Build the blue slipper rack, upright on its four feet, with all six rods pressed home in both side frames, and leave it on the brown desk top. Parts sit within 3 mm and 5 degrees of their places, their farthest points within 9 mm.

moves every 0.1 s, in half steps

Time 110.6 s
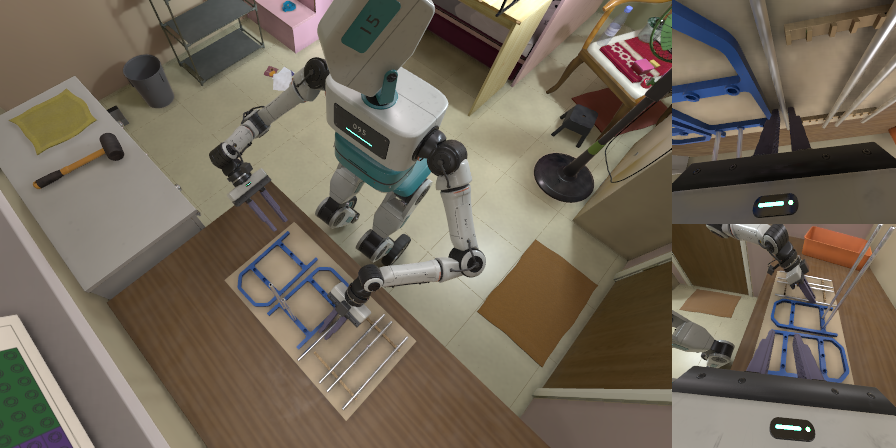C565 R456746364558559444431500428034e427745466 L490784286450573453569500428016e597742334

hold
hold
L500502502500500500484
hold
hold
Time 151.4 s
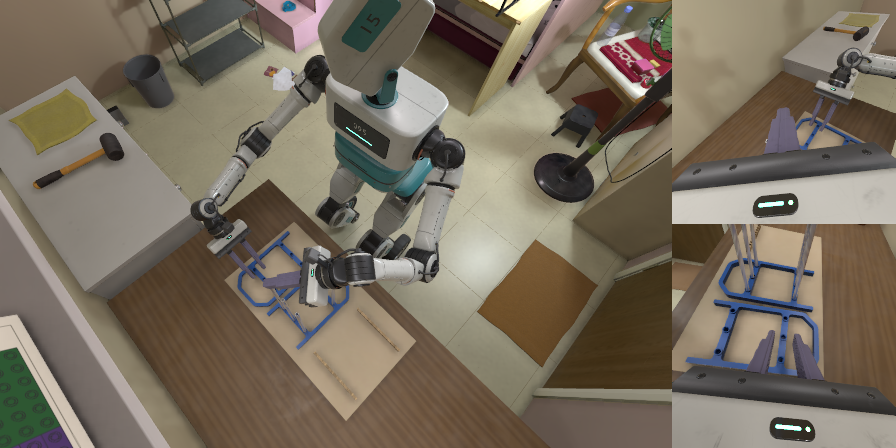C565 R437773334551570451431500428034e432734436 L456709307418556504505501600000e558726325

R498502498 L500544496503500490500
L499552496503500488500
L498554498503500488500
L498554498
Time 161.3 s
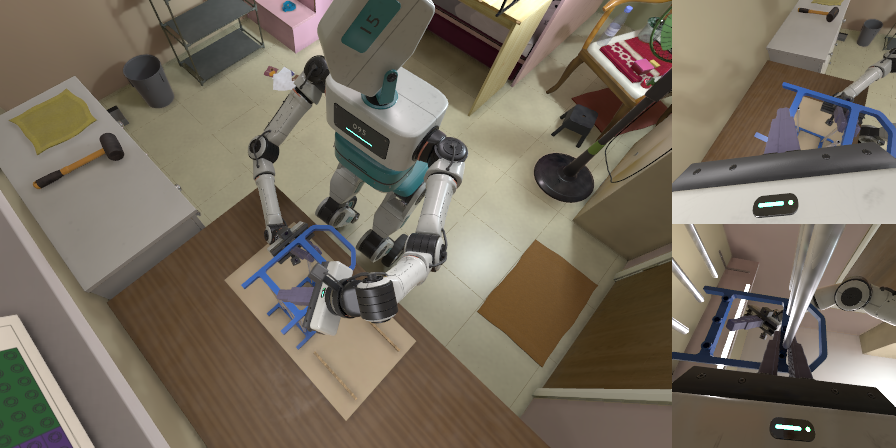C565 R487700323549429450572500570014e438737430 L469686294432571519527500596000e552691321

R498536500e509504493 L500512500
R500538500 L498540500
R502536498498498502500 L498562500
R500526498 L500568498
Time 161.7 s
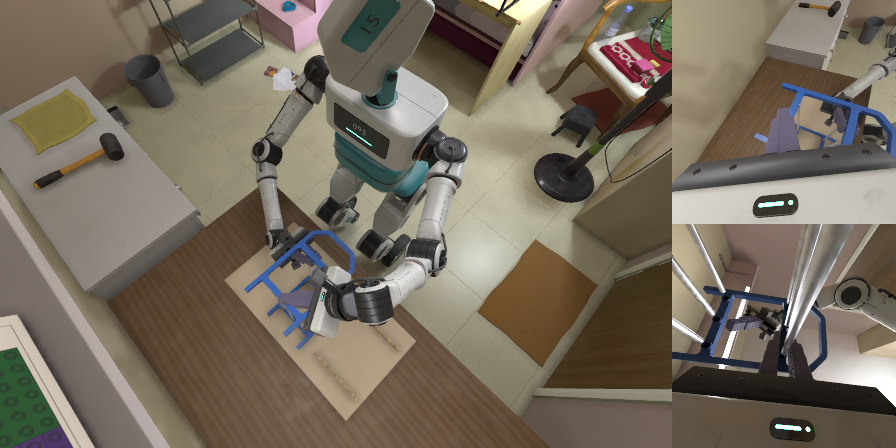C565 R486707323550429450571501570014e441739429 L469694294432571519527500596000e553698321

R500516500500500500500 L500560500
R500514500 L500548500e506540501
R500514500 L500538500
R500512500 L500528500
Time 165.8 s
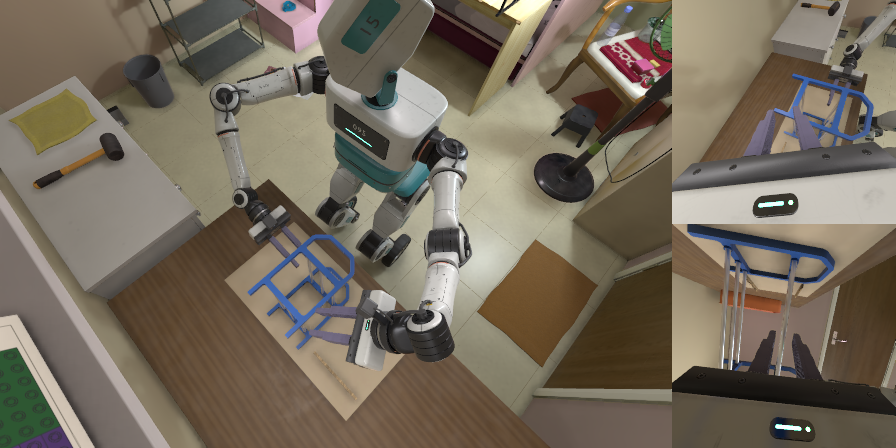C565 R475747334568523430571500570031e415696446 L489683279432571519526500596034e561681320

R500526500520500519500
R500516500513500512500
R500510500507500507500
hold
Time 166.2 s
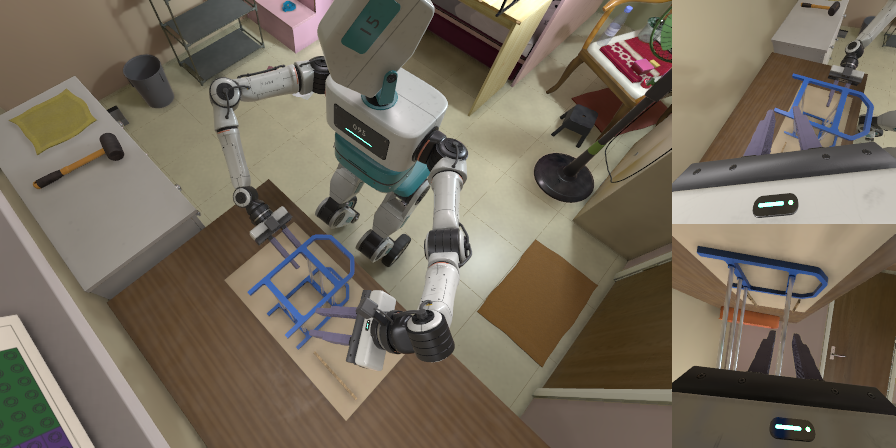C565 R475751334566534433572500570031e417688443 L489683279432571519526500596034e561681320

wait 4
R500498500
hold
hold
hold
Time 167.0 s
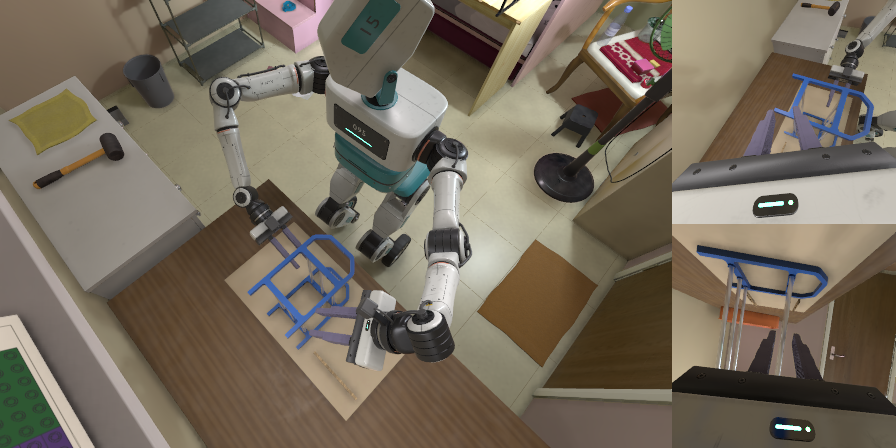C565 R475750334566534433572500570031e418688442 L489683279432571519526500596034e561681320

R507500493
R516500484
R528500471
R537500462
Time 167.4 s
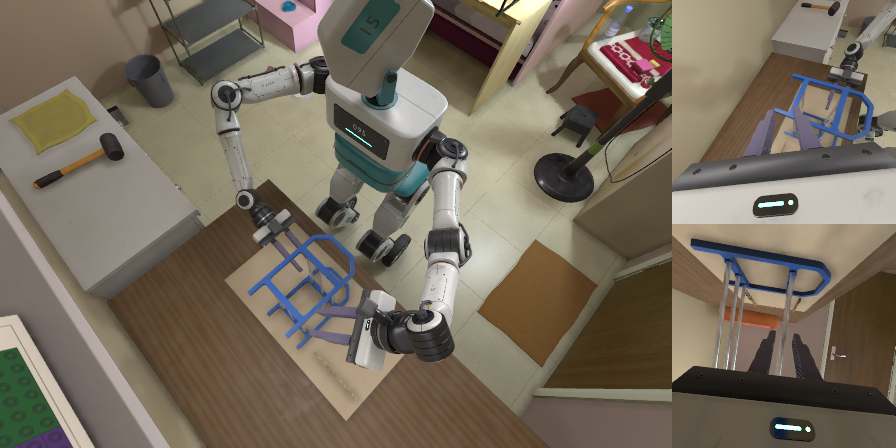C565 R479750331566534433571500570031e419689439 L489683279432571519526500596034e561681320

R539500459
R542500457500500500500
R539500459
R535500462
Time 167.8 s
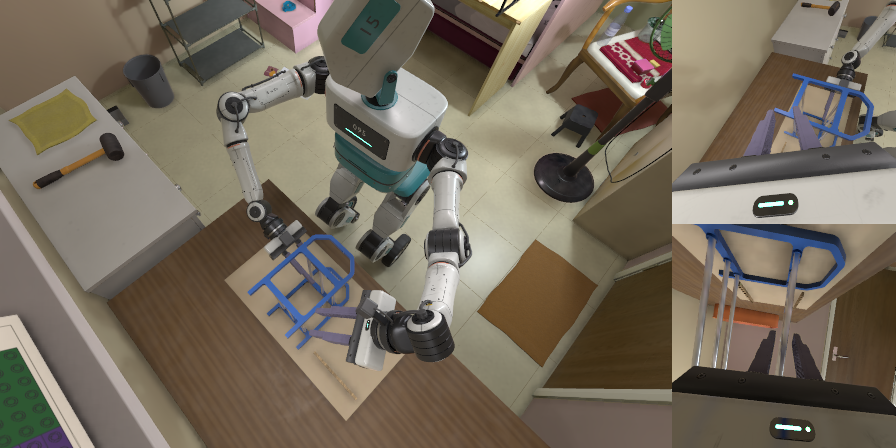C565 R488750321566534433571500570031e425690430 L489683279432571519526500596034e561681320

R526500473
R516500484
R507500493
hold
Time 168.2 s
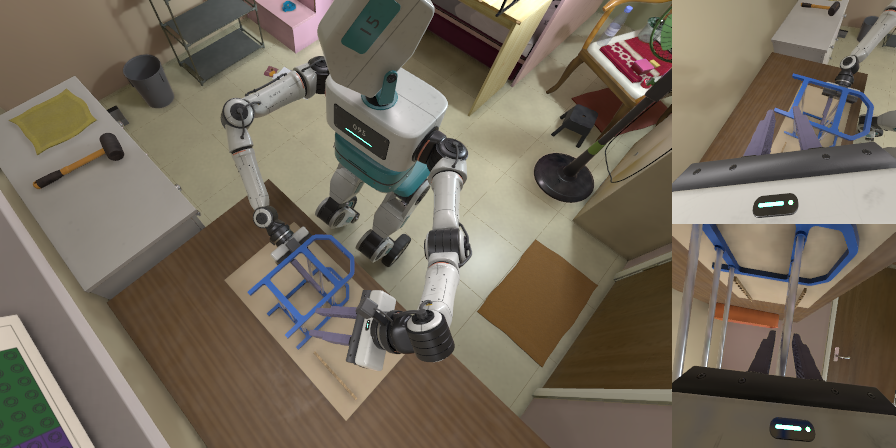C565 R492750317566534433571500570031e428691426 L489683279432571519526500596034e561681320

hold
R498500500500500500469
hold
R500500500
hold
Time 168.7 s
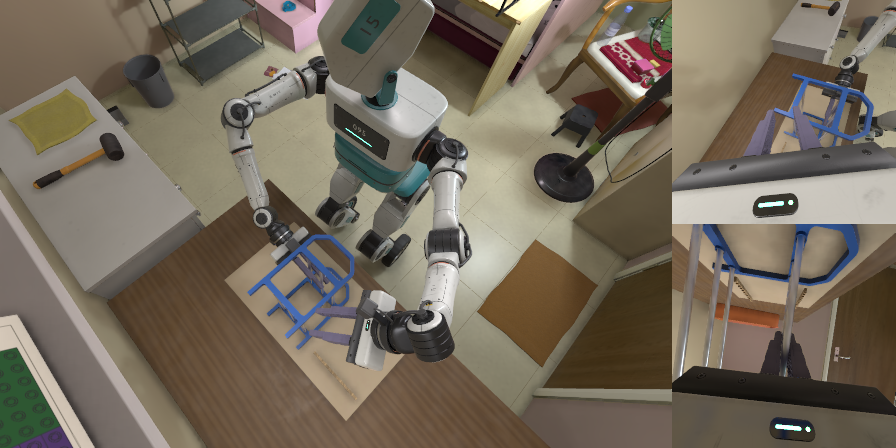C565 R492750317566534433571500570009e428691426 L489683279432571519526500596034e561681320

hold
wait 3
R500492500
R498482500500500498500
R488464499499504494500
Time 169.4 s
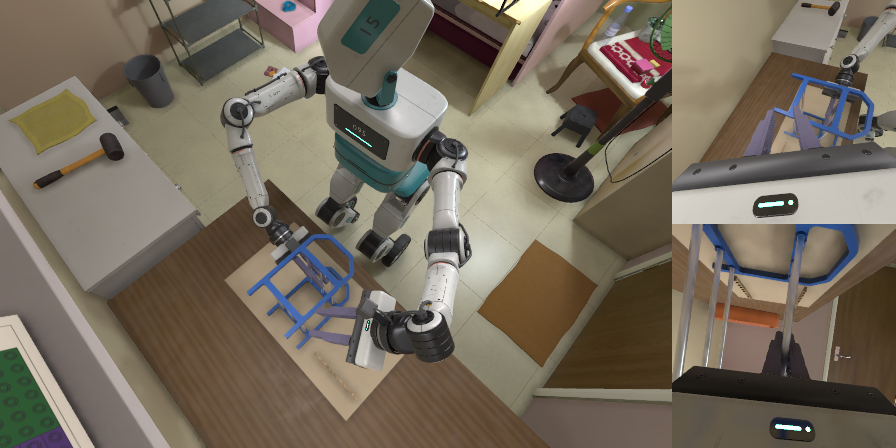C565 R492749317566534433571499570009e428690426 L489683279432571519526500596034e561681320

R476454497497508490500
R461446493498514482500
R449444490499518476500
R441446489497520471500
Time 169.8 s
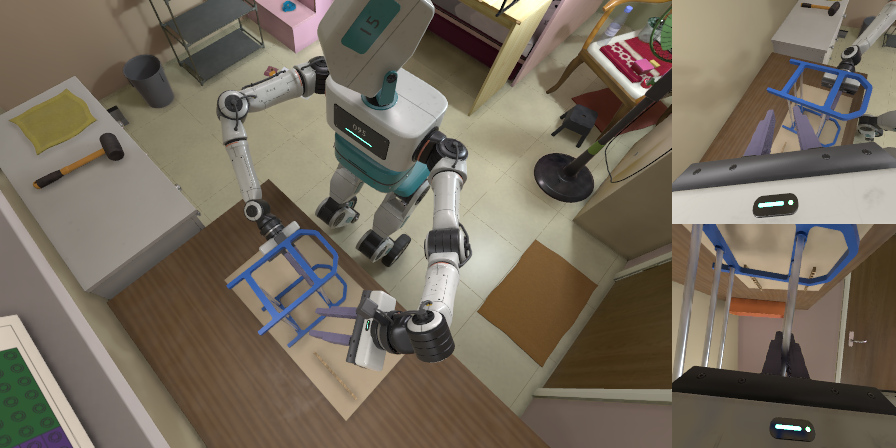C565 R484738316563525426578489562009e424689431 L489683279432571519526500596034e561681320

R441448489497520471500
R439452490497520471500
R439456490497520471500
R439464490497522471500
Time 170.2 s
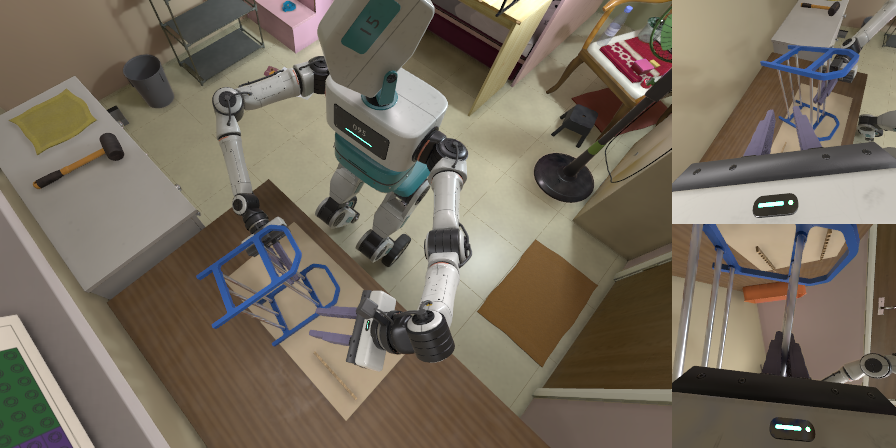C565 R472728313556513418581473551009e419694439 L489683279432571519526500596034e561681320

R437468490499522472500
R437472490499520472500
R437474490497520471500
R439478490497522471500
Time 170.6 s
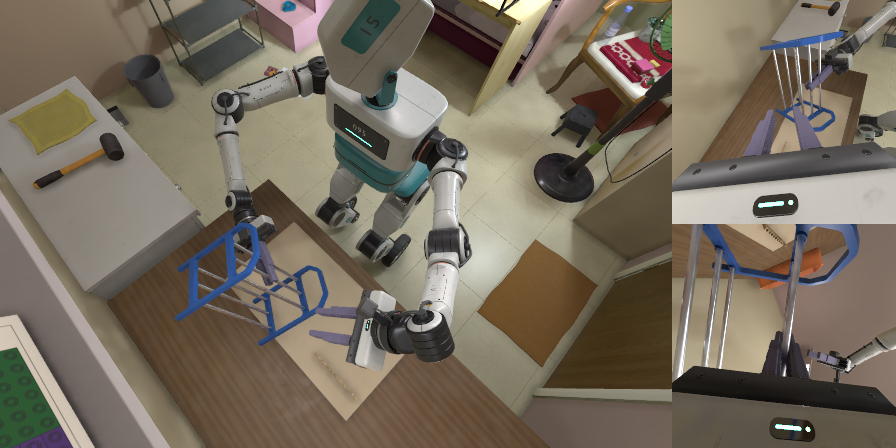C565 R456721311542500409580452536009e416702444 L489683279432571519526500596034e561681320

R437480490497522471500
R437484490497520471500
R436488492497522471500
R436492492499522472500
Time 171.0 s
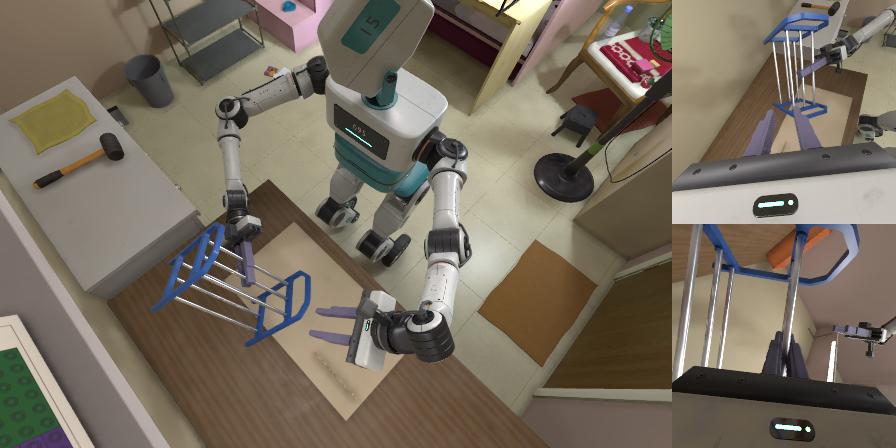C565 R444718308527493404573437525009e416714448 L489683279432571519526500596034e561681320

R436494492499520472500e515560506
R437494490497520471500e528574501
R439498490497522471500e547602494
R436506494497522471500e566612486
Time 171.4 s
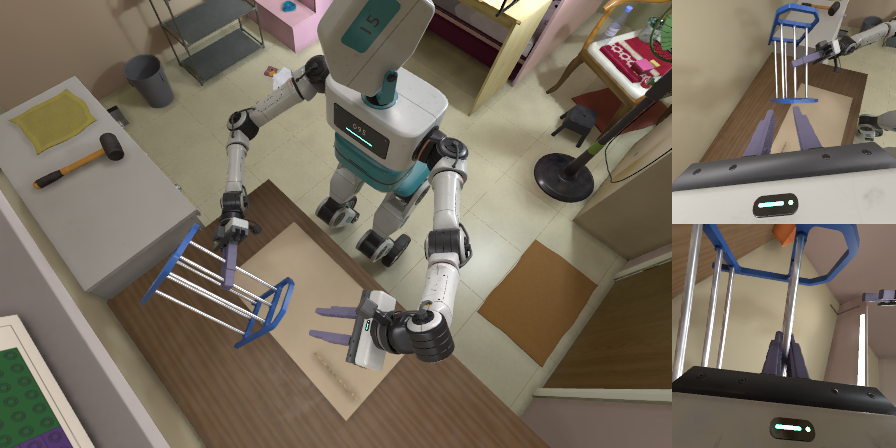C565 R428717306507489401558419513009e423731448 L489683279432571519526500596034e562681320

R432510496497522471500
R432510494497522471500
R430512493497524471500
R432518494498522469500
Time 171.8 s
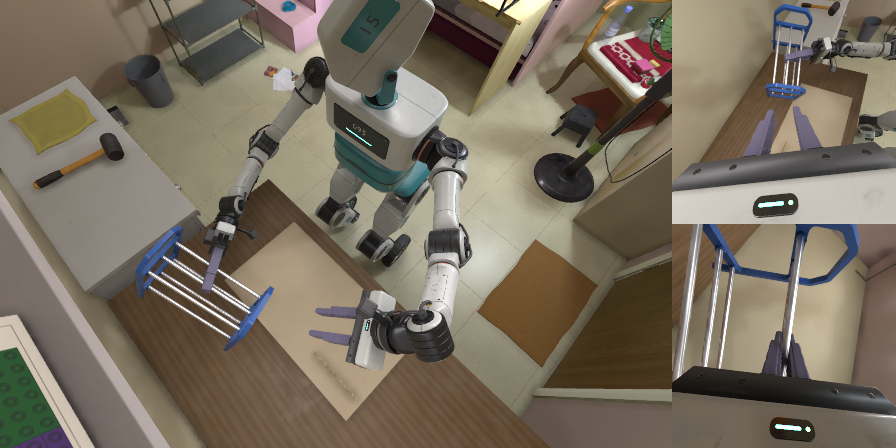C565 R415720305490489401542409506009e438748442 L489683279432571519526500596034e562681320

R434524494498522469500
R434530494497522471500
R436538494497522471500
R442538495497520473500
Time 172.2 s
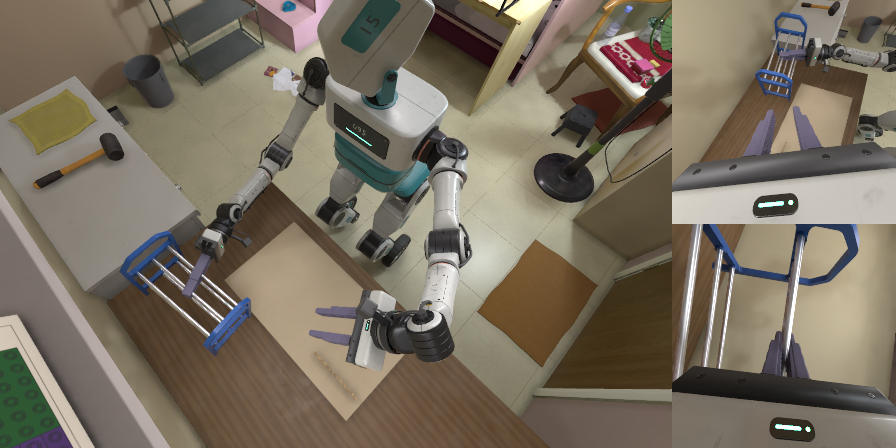C565 R398729303470494405517402501009e450751434 L489683279432571519526500596034e562681320

R450536496499518478500
R460528497500514482500
R470524496500512486500
R482516498499508492500
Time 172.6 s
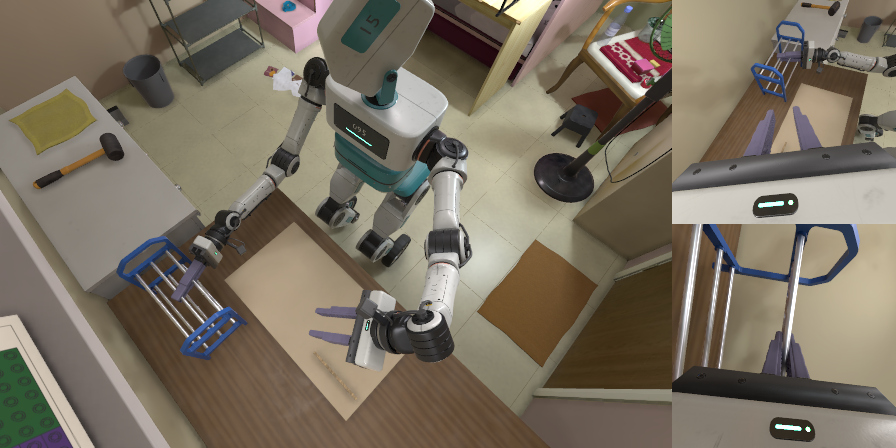C565 R389737302458499409502400500009e456750427 L489683279432571519526500596034e562681320

R490508499499504496500
hold
R498498502500500500500
hold
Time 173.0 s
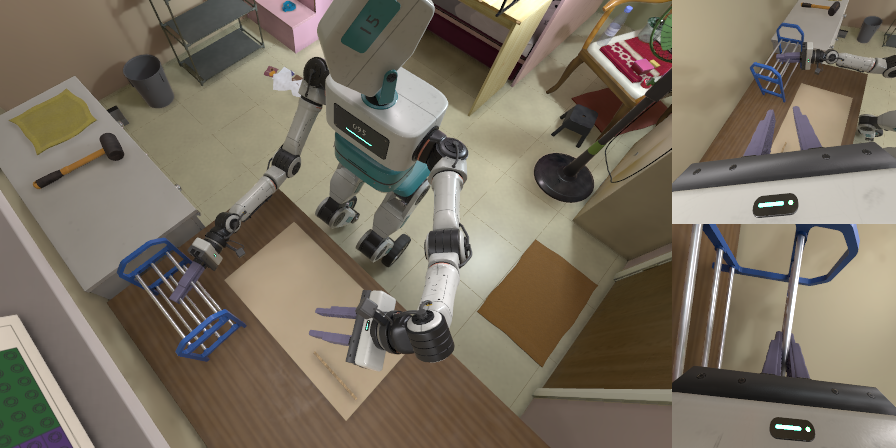C565 R388739302457500410500400500009e456749426 L489683279432571519526500596034e562681320

R500498500
hold
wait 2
R500504500
R500512500
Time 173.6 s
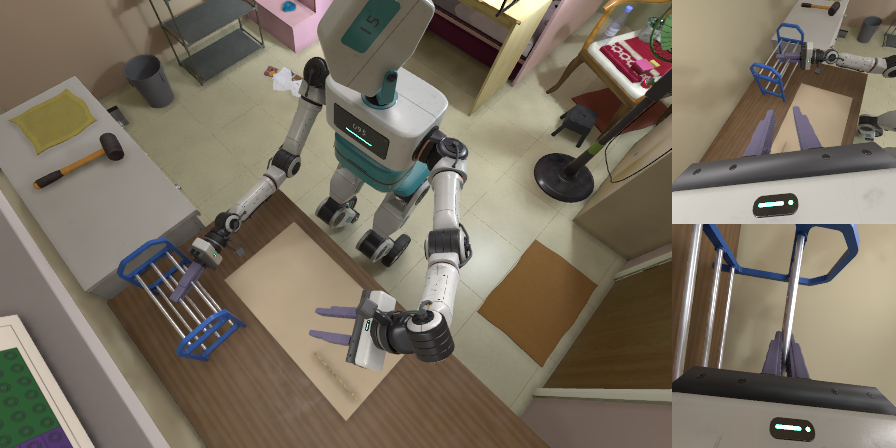C565 R388739302457500410500400500009e456749426 L489683279432571519526500596034e562681320

R500514500
R502512500
R502508500
R500506500502500500524
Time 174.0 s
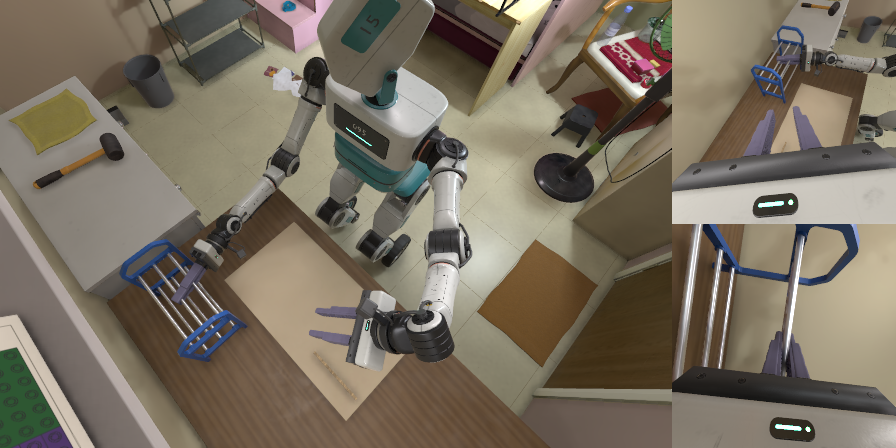C565 R388742302457500410500400500009e455749427 L489683279432571519526500596034e562681320

R500504500
hold
hold
hold
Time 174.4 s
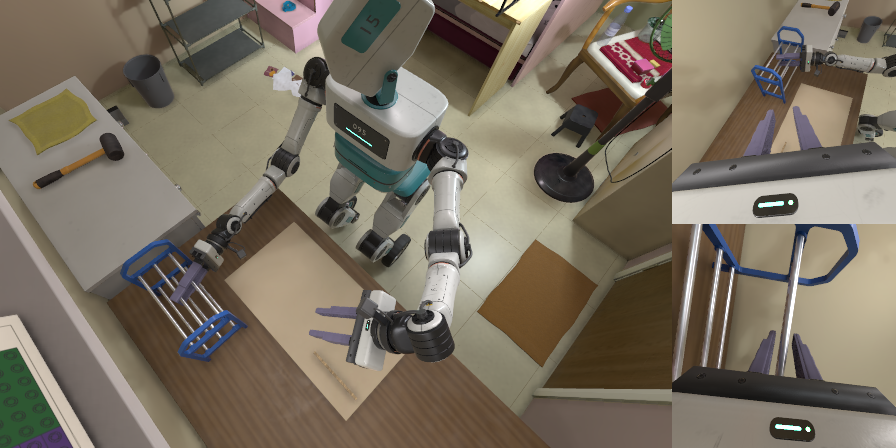C565 R388742302457500410500400500033e455749427 L489683279432571519526500596034e562681320

R500502500500500500500
hold
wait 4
R500502502
hold
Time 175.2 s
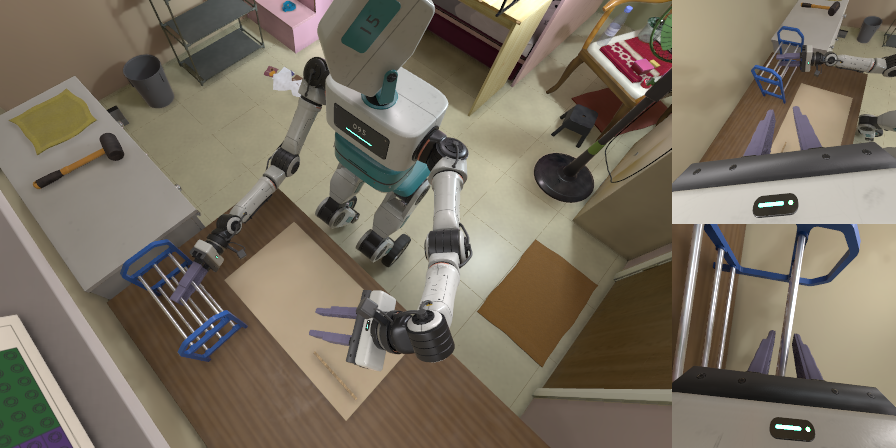C565 R388742302457500410500400500033e455750427 L489683279432571519526500596034e562681320

hold
hold
R511500509500498500500
R524500521500494500500
R540500537500488500500
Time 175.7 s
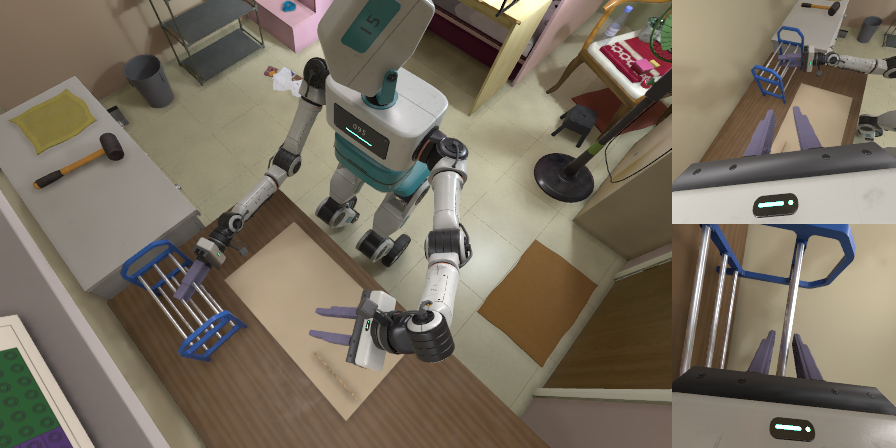C565 R390743305459500409500400500033e456753430 L489683279432571519526500596034e562681320

R556498551500484500500
R565494560500482500500
R569486561498484500500
R565470558498488500500
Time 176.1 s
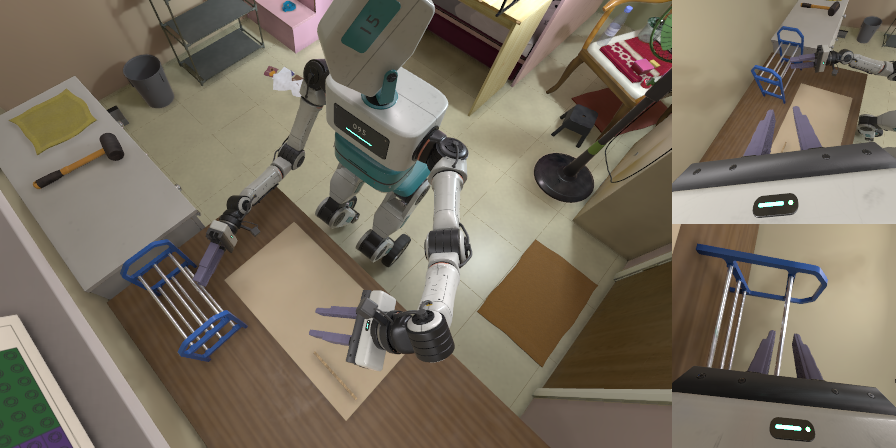C565 R403741318470500405500400500033e459763445 L489683279432571519527500596034e562681320

R556456551500492500500
R540458537e529516514
R526470521e522508503
R511484509e510504501
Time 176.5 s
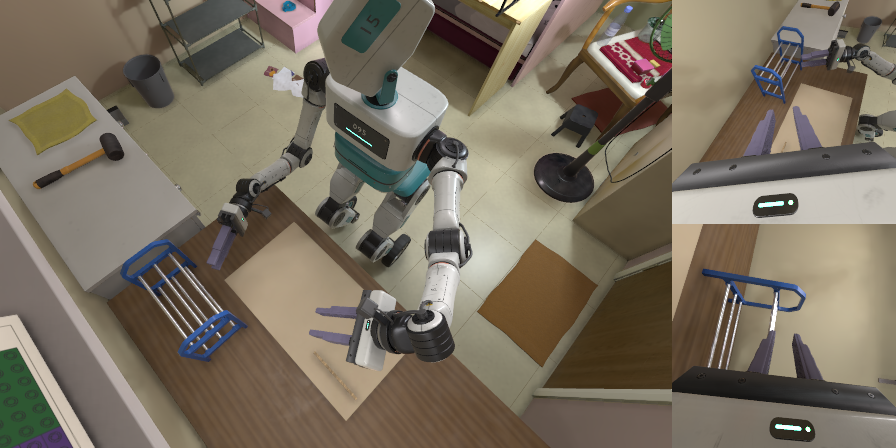C565 R412733326473501404500400499033e465767449 L489683279432571519527500596034e562681320

Re502500500
R500498500
hold
hold
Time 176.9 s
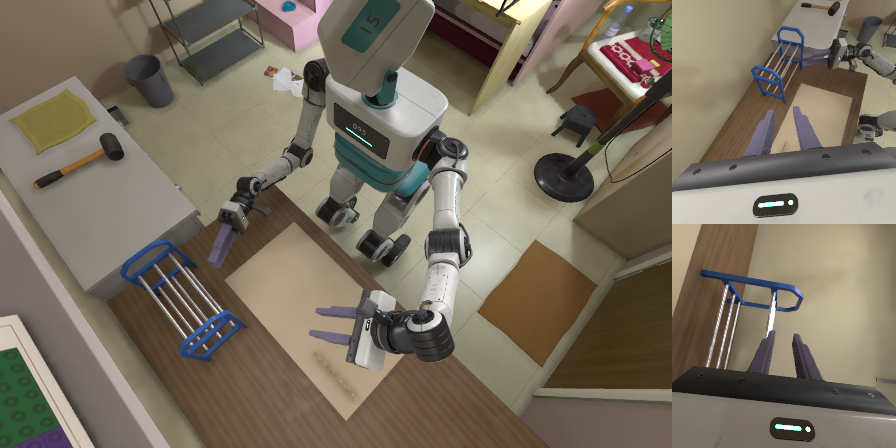C565 R413733327473500404500400500033e465767449 L489683279432571519526500596034e562681320

hold
hold
hold
hold
